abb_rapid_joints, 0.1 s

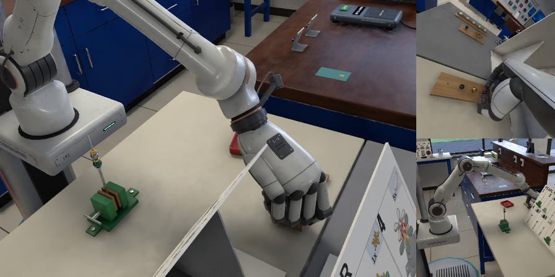R joints -2 34 85 -32 30 28, 813 10 14, 4 -1 -100, 97 -25 4, 10, tips 24 44 155, 25 89 156, 9 62 105, -14 58 94, -30 56 85. Torso joints 409. Camera 992 -451 579, -49 62 -61, 82 57 -8
MoveAbsJ [-2.4,33.6,84.8,-32.4,29.9,28.3], vmax, fine, tool0;
g_MoveTo 9.8;
Set_thumb [24.4,44.3,155.0];
Set_index [25.1,89.1,156.3];
Set_middle [8.8,61.8,105.5];
Set_ring [-14.0,57.5,94.0];
Set_little [-30.3,55.7,84.5];
Set_torso [408.7];

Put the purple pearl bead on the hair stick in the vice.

MoveAbsJ [-2.4,33.6,84.9,-32.5,29.7,28.5], vmax, fine, tool0;
g_MoveTo 9.6;
Set_thumb [24.4,45.8,154.5];
Set_index [25.0,88.1,156.2];
Set_middle [8.8,61.5,105.0];
Set_ring [-14.1,57.3,93.2];
Set_little [-30.0,55.8,84.6];
